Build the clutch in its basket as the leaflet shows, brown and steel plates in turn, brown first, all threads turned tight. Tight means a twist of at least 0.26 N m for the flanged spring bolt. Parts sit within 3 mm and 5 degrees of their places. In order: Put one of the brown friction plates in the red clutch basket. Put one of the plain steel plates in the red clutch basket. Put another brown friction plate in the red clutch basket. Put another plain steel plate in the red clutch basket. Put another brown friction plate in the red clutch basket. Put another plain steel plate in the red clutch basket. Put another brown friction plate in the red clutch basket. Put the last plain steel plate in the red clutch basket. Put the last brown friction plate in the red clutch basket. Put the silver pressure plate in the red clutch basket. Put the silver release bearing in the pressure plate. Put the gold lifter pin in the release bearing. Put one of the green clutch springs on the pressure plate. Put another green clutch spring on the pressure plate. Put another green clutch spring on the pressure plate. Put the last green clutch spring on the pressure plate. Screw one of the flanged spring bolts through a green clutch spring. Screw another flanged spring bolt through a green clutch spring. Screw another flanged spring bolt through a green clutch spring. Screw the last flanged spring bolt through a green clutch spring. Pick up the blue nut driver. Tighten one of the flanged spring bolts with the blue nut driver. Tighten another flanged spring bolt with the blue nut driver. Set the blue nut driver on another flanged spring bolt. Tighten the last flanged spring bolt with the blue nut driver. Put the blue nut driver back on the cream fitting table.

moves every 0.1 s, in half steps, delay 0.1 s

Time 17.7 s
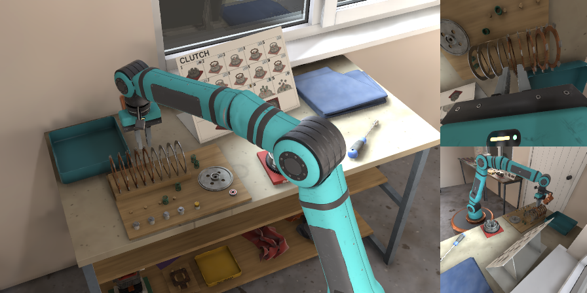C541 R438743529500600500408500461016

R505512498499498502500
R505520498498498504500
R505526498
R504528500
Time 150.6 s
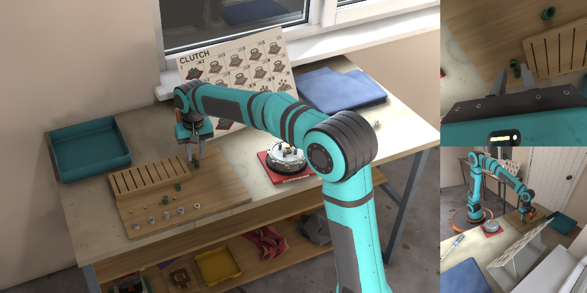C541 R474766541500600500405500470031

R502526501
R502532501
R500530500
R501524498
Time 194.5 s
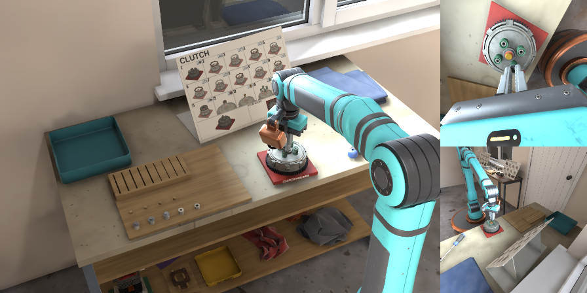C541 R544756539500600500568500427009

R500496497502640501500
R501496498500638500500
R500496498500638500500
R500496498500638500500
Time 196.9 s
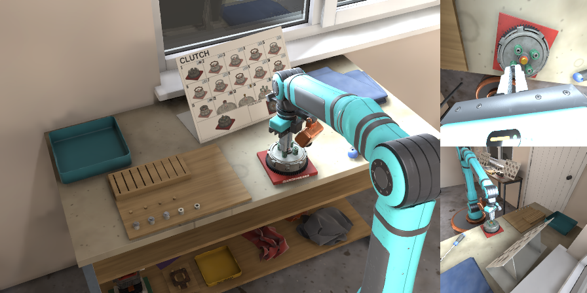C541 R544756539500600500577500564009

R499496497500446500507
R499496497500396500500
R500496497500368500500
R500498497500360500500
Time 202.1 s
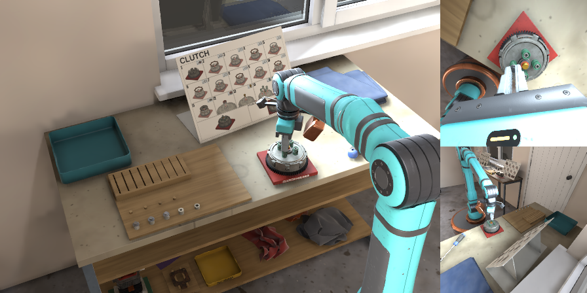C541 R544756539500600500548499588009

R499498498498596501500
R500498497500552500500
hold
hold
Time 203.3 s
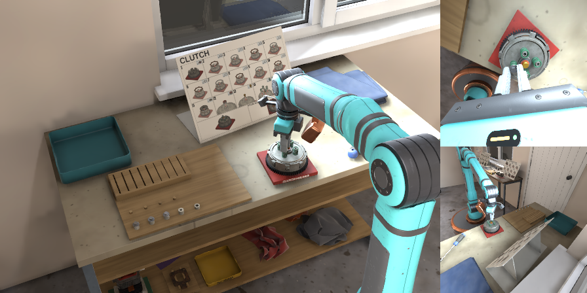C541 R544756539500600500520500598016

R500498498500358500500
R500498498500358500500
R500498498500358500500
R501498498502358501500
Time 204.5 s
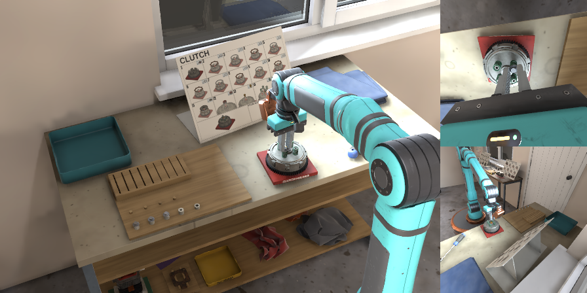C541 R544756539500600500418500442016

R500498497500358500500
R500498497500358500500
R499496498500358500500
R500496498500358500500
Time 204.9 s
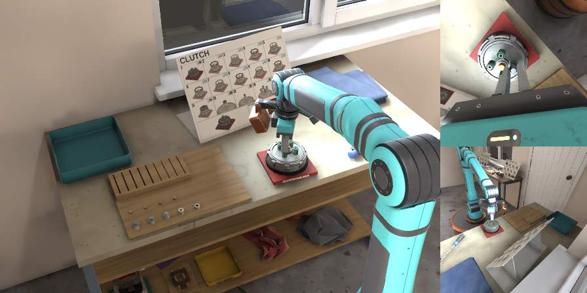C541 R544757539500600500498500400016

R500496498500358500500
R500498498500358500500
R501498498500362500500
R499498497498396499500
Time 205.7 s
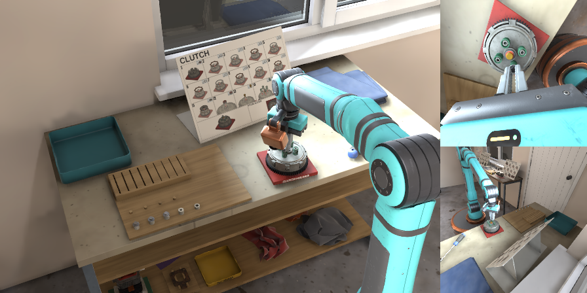C541 R544756539500600500578500437009

R500498497500638500500
R500498497500642500500
R501498498502642501500
R501498498502642501500
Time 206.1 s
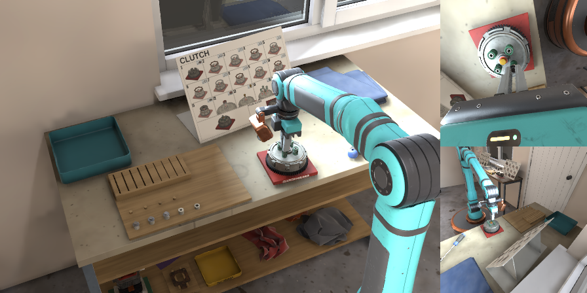C541 R544756539500600500508500400009

R500498498502642500500
R500498498500642500500
R501498497500642500500
R501498497500642500500
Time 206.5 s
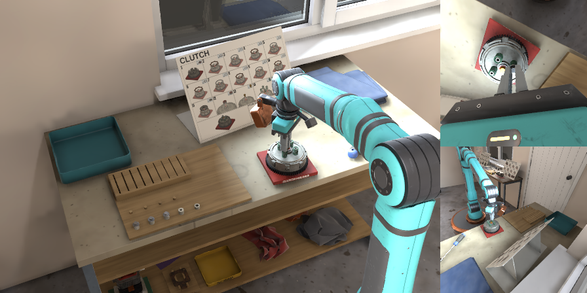C541 R544757539500600500440500420009

R500498497500642500500
R500498497500642500500
R499498497500642500500
R500498498500642498500
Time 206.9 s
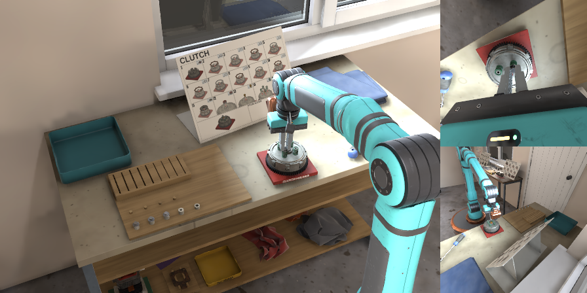C541 R544757539500600500400500501009

R500498496500642498500
R500498498500642500500
R501498497500642500500
R500498497500642500500
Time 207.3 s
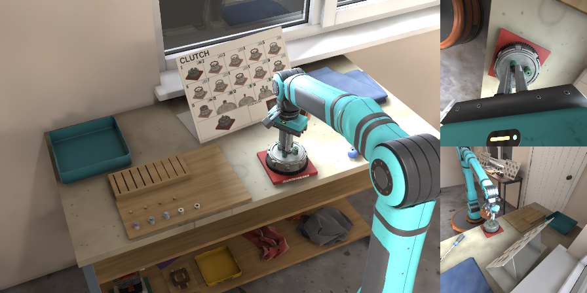C541 R544757539500600500426500567009

R500498497500642500500
R499498497500642500500
R499498497500642500500
R498498498500642500500
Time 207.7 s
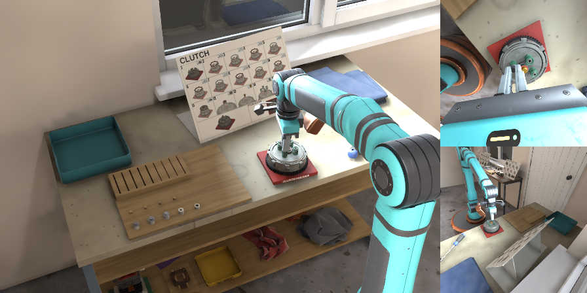C541 R544757539500600500500500600009

R500498498500642500500
R499498498500642500500
R499498498498614501500
R500498497499568501510
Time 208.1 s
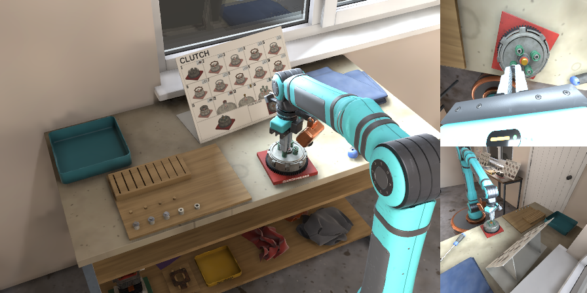C541 R544757539500600500573499568009

R500498497500500500507
R499498497500434500500
R499498497500386500500
R500498497500364500500
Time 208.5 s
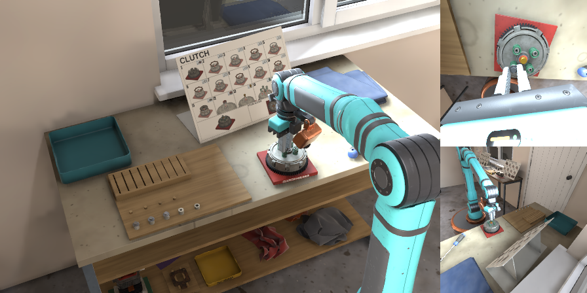C541 R544757539500600500571500570016

R500498497500358500500
R501496497500358500500
R499496498500358500500
R500496498500358500500
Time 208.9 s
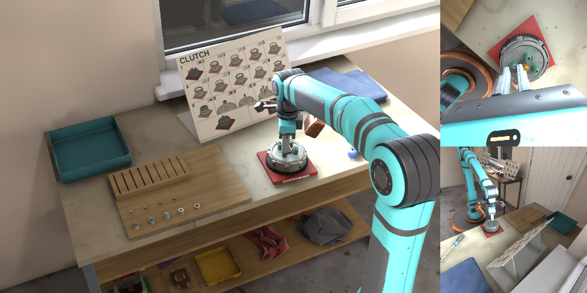C541 R544757539500600500487500599016

R500498498502358500500
R501498498502358501500
R501498498502358501500
R500498497500358500500
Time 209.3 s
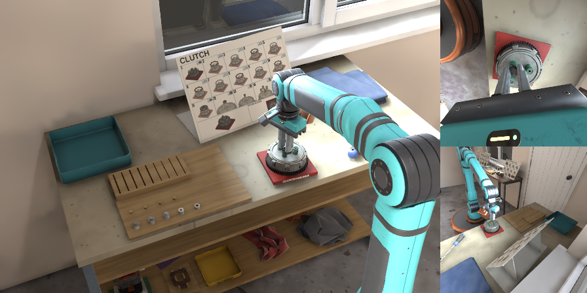C541 R544757539500600500418500557016

R500498497500358500500
R499498498500358500500
R500496498500358500500
R500496498500358500500
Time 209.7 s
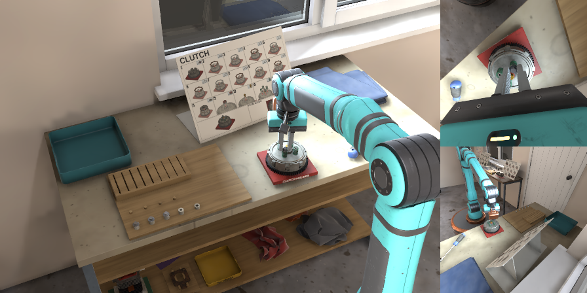C541 R544757539500600500401500488016

R500496498500358500500
R501498498500358500500
R500498497500358500500
R500498497500358500500
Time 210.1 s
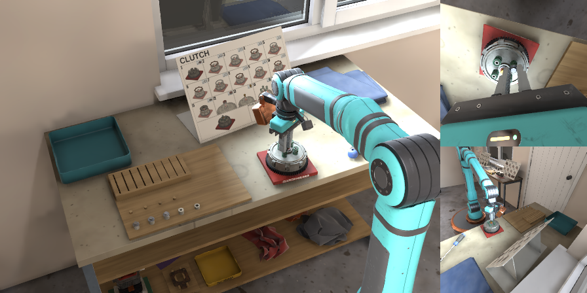C541 R544757539501600500442500419016

R501498497500358500500
R501498497500358500500
R500498498498358500500
R500496498498358500500
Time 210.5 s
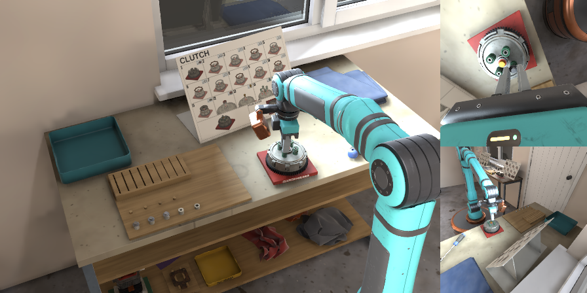C541 R544757539500600501521500402016

R501496498500358500500
R501498498500380500500
R500498497500422500500
hold
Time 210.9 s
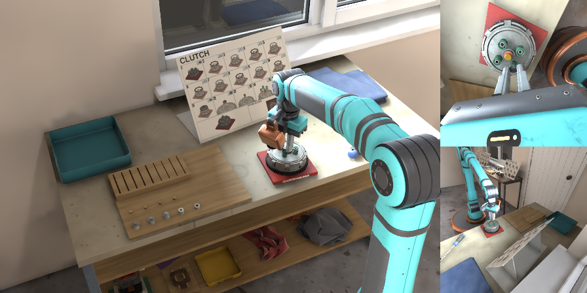C541 R544757539500600500585500448016

hold
hold
hold
R501496497500546500484
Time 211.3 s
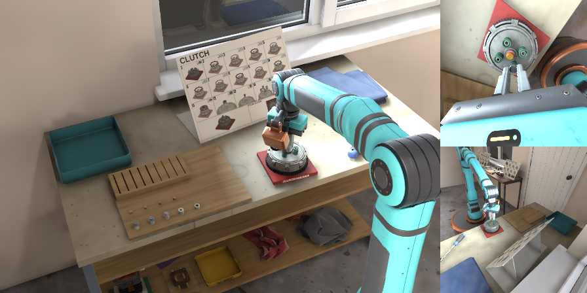C541 R544757539500600500588500452016

R501498497500592500500
R501498497500630500500
R500498497500640500500
R500498497500642500500
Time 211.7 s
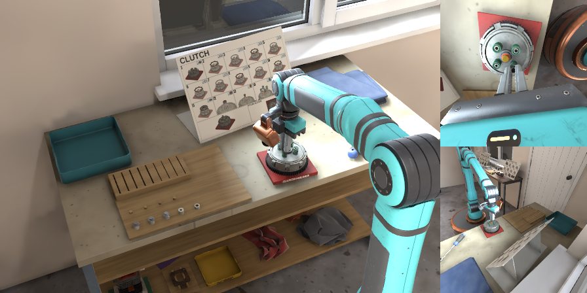C541 R544757539500600500553500415009

R501498498500642500500
R500498498502642500500
R500498498502642500500
R500498498502642500500
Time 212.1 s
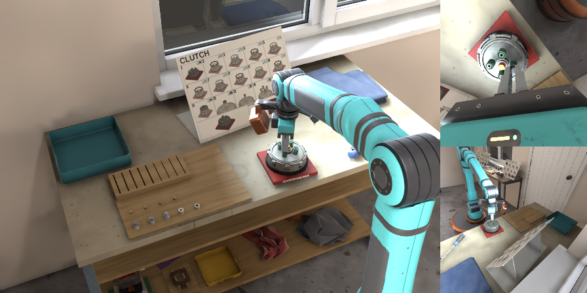C541 R544757539500600500473500404009

R501498497500642500500
R501498497500642500500
R500498497500642500500
R499498497500642500500
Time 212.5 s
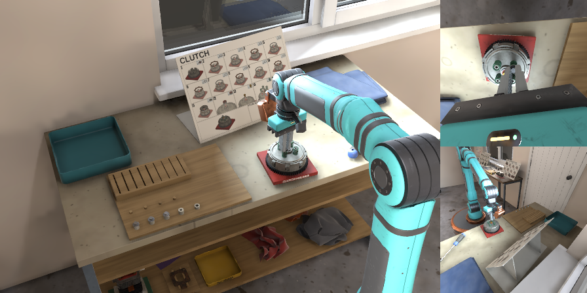C541 R544757539500600500411500455009

R501498498500642500500
R500498498500642500500
R500498498500642498500
R499498498499642498500
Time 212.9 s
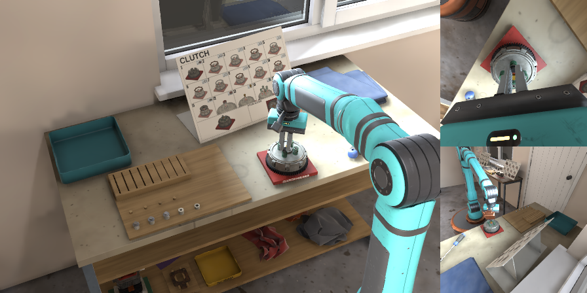C541 R544757539499600500411499545009

R501498497499642498500
R500498497500642500500
R500498497500642500500
R499498497500642500500
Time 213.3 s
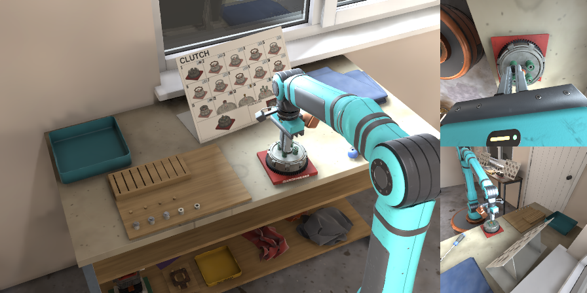C541 R544757539500600500463500593009

R499498498500642500500
R500498498500642500500
R500498498500642500500
R499498498500640500500
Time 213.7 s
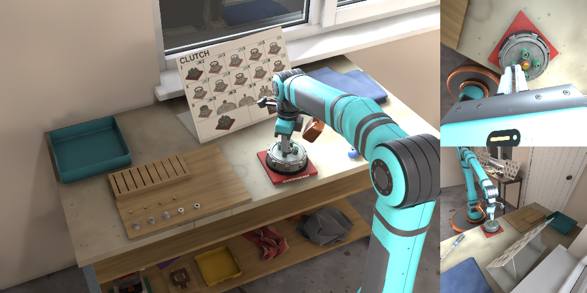C541 R544757539500600500544500590009

R499498498500606500500
R500498497500558500510
R500498497500484500507
R499498497500422500500
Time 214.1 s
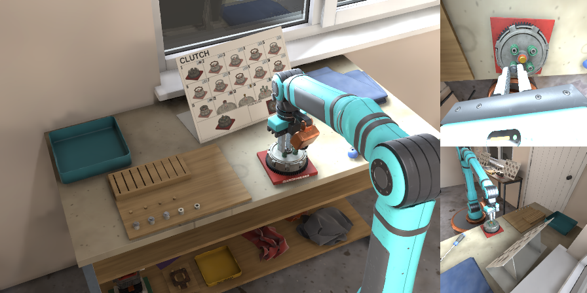C541 R544757539500600500585500553019

R499496497500380500500
R500496497500364500500
R500498497500358500500
R501498497500358500500
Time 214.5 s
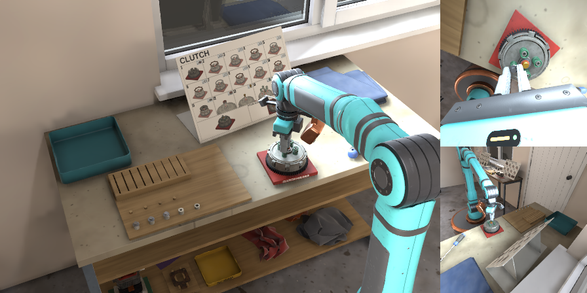C541 R544757539500600500535500594016

R500498498500358500500
R500496498500358500500
R500496498500358500500
R501498498502358501500
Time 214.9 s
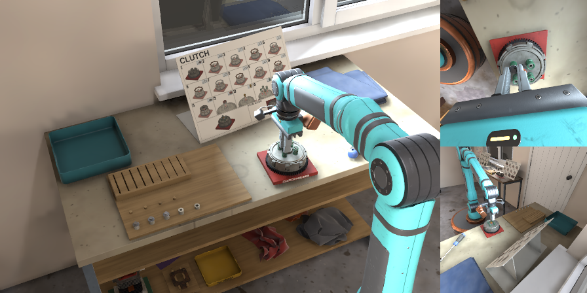C541 R544757539500600500445500583016

R501498498502358501500
R500498497501358501500
R501496497500358500500
R499498498500358500500
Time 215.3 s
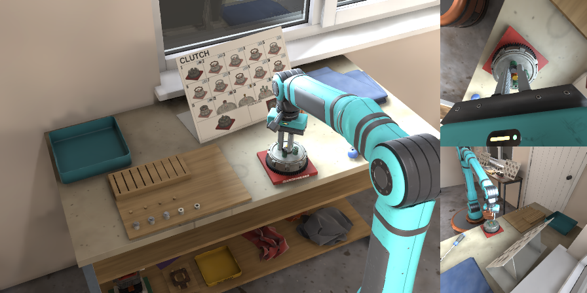C541 R544757539500600500403500526016

R500498498500358500500
R500498498500358500500
R501496498500358500500
R501496498500358500500
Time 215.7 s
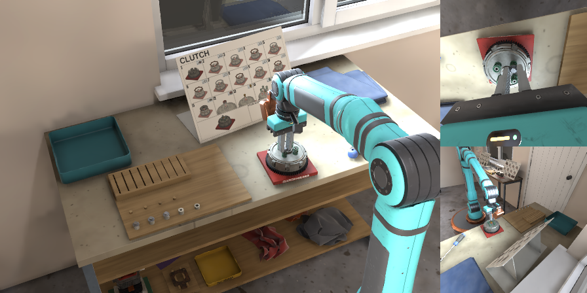C541 R544757539500600500422500437016

R500498497500358500500
R500498497500358500500
R501498497500358500500
R499496498500358500500
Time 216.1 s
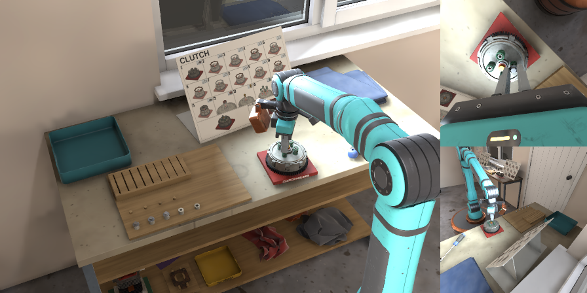C541 R544757539500600500483500401016

R500498498500358500500
R500498498500358500500
R501498498500358500500
R501496498500386500500
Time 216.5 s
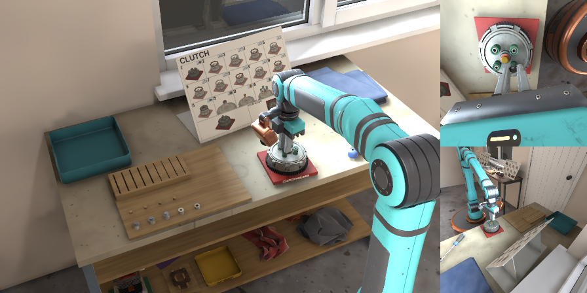C541 R544757539500600501562500421016

R500496497500432500484
R499498498500502500500
R499498498500566500500
R501498497500612500500
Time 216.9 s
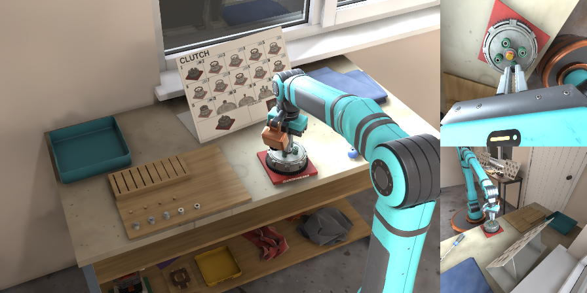C541 R544757539500600501584500445009

R500498497500634500500
R500498497500642500500
R499498497500644500500
R501498498499642502500
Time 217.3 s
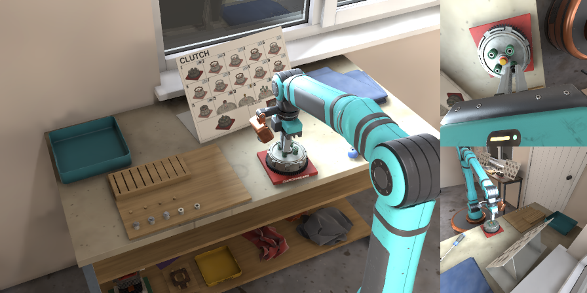C541 R544757539500600500523500403009

R500498498500642502500
R500498498500642500500
R499498498502642499500
R501498497502642499500
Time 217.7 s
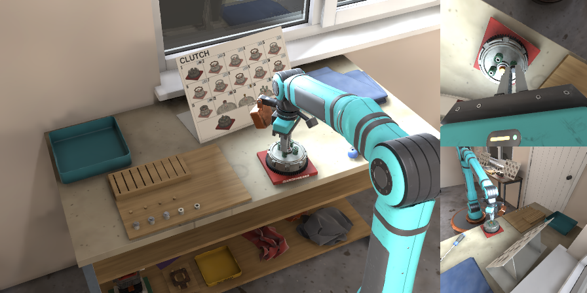C541 R544757539500600499443499418009

R500498497502642499500
R500498497500642500500
R499498497500642500500
R500498498500642500500
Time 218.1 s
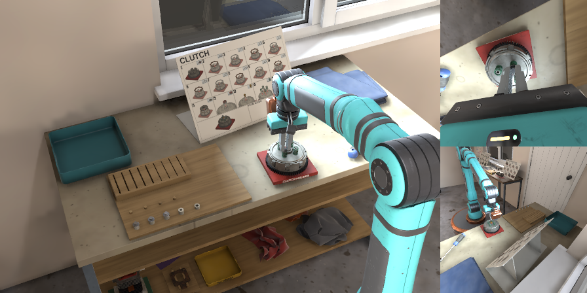C541 R544757539500600500400500497009

R500498498500642500500
R500498498500642500500
R499498498500642500500
R501498497500642500500
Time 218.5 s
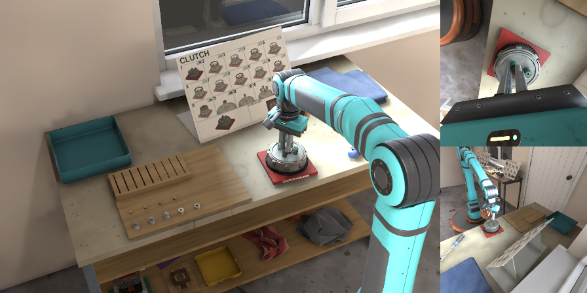C541 R544757539500600500423500564009

R500498497500642500500
R499498497500642500500
R499500497500642500500
R500500498500642500500
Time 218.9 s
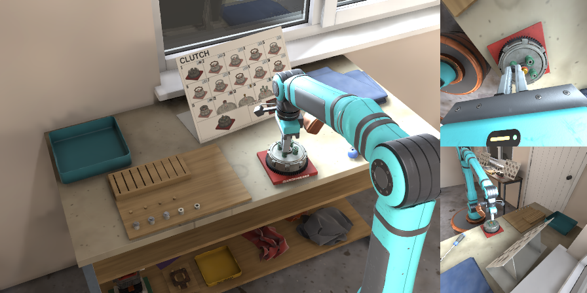C541 R544757539500600500495500600009

R500500498500642500500
R499500498498642501500
R499500498498622501500
R500500497498578501500
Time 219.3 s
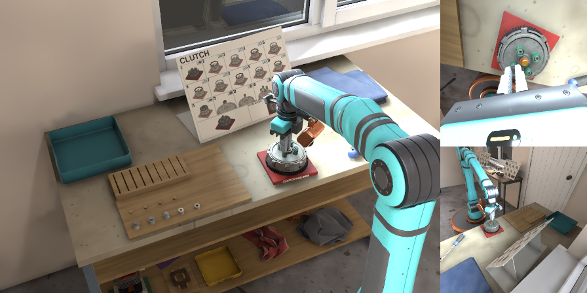C541 R544757539500600500571500571009

R500498497500536500500
hold
hold
hold
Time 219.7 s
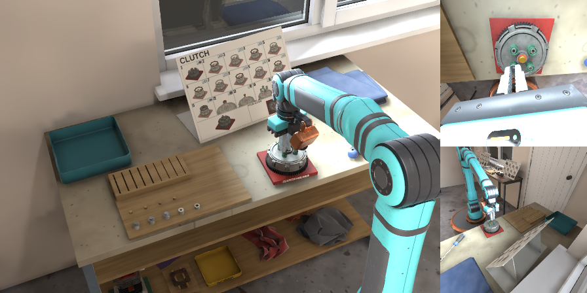C541 R544757539500600500586500552009

R499498497500454500510
R499498497500410500507
R499498497500376500500
R501498499500366500500
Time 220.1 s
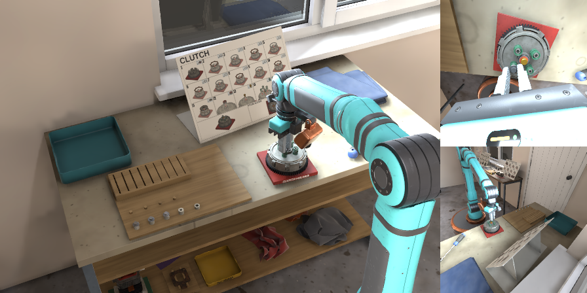C541 R544757539500600500566500575016

R500498497500362500500
R501498497500362500500
R500498498500362500500
R500498498502362500500
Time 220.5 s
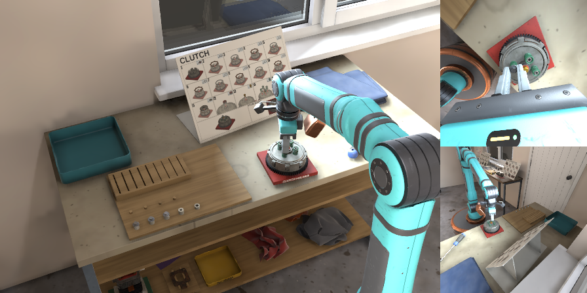C541 R544757539500600500493500600016

R500498498502362500500
R501496498502362501500
R499496497500362500500
R500496497500362500500
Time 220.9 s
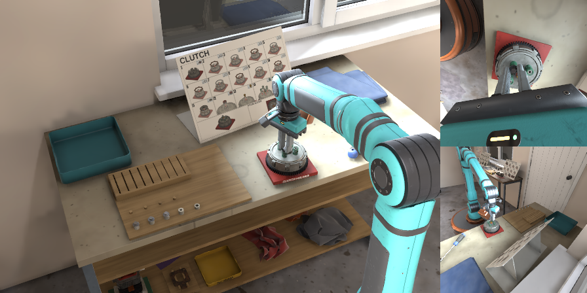C541 R544757539500600500417500556016

R501498497500362500500
R501498497500364500500
R500498498500364500500
R500498498500362500500
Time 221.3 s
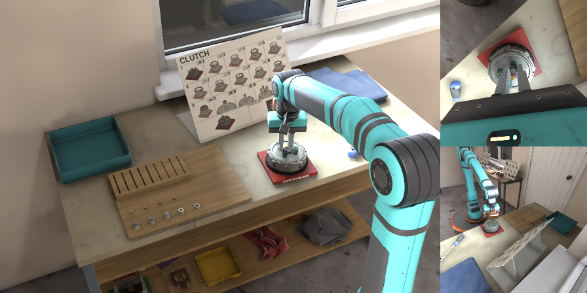C541 R544757539500600500402500479016

R500496498500362500500
R501496498500362500500
R500496497499362502500
R500498497499362501500
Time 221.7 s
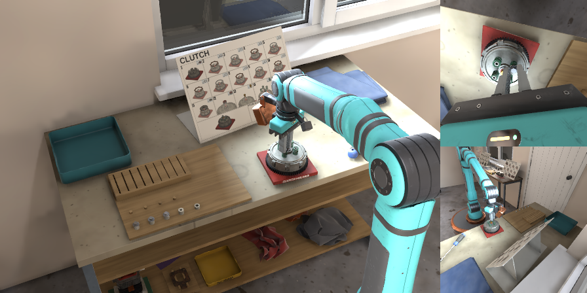C541 R544757539501600500448500415016

R501498497500362500500
R499498498500362500500
R500498498500362500500
R500498498500364500500
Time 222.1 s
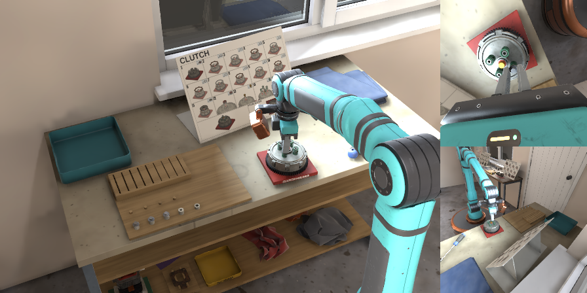C541 R544757539500600500525500403016

R501498498500364500500
R501496498500370500500
R500496497500406500500
R499498498500458500484
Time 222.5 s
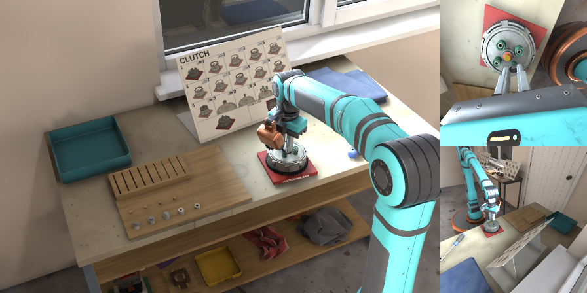C541 R544757539500600500580500441016

R499498498500530500500
R499498498500588500500
R501498497500626500500
R502498499500640500500
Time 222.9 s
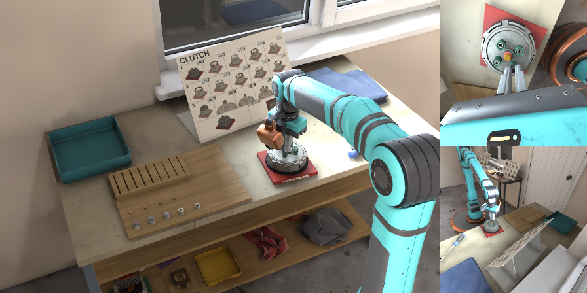C541 R544757539500600500569500428009

R501498498500642500500
R501498498500644500500
R500498498502644500500
R500498498502644500500
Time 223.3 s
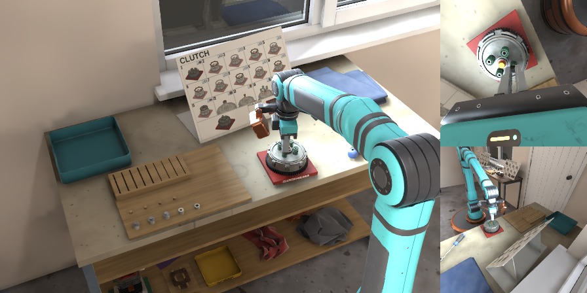C541 R544757539500600499493500400009

R502498498502642500500
R501498497500642500500
R501498497500642500500
R500498497500644500500
